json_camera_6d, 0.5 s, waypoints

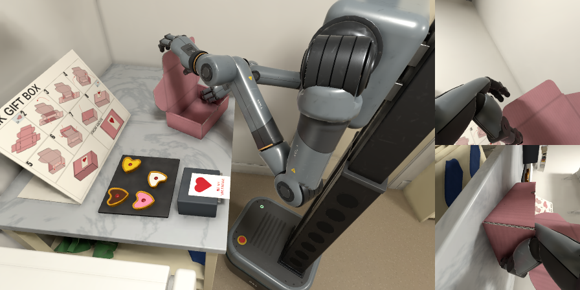R -41 -216 1077, -67 9 74, -57 57 -59, 7, tips 17 35 123, 24 58 124, 6 59 124, -14 60 122. L -123 -277 766, -43 4 90, 50 84 20, 74, tips 16 -1 124, 28 -92 125, 6 -92 124, -17 -92 121. Base. Camera 646, 6 -70 -71
{"right": {"position": [-0.041, -0.216, 1.077], "rotation": [0.474, 0.818, 0.325, -0.574, 0.567, -0.591], "gripper": 0.007, "thumb": [0.017, 0.035, 0.123], "index": [0.024, 0.058, 0.124], "middle": [0.006, 0.059, 0.124], "ring": [-0.014, 0.060, 0.122]}, "left": {"position": [-0.123, -0.277, 0.766], "rotation": [0.752, -0.539, 0.380, 0.502, 0.841, 0.201], "gripper": 0.074, "thumb": [0.016, -0.001, 0.124], "index": [0.028, -0.092, 0.125], "middle": [0.006, -0.092, 0.124], "ring": [-0.017, -0.092, 0.121]}, "base": [0.000, 0.000, 0.000]}

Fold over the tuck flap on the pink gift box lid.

{"right": {"position": [-0.044, -0.209, 1.088], "rotation": [0.442, 0.824, 0.355, -0.573, 0.563, -0.595], "gripper": 0.000, "thumb": [0.017, 0.043, 0.121], "index": [0.024, 0.056, 0.123], "middle": [0.006, 0.057, 0.123], "ring": [-0.014, 0.057, 0.120]}, "left": {"position": [-0.154, -0.292, 0.801], "rotation": [0.662, -0.658, 0.358, 0.591, 0.753, 0.289], "gripper": 0.082, "thumb": [0.016, 0.003, 0.124], "index": [0.029, -0.096, 0.125], "middle": [0.006, -0.096, 0.124], "ring": [-0.017, -0.096, 0.121]}, "base": [0.000, 0.000, 0.000]}
